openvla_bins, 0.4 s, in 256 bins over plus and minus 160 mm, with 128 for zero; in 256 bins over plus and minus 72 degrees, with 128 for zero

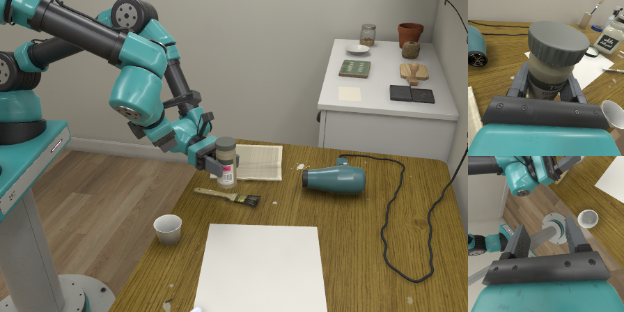R -165 -52 1029, 10 33 94, 54 78 -33, 63. L -20 23 1197, 73 43 -53, -68 38 -63, 52. Camera 758, -3 -86 -51

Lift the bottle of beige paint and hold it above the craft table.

152 107 161 97 116 123 172 88 126 134 128 130 129 120
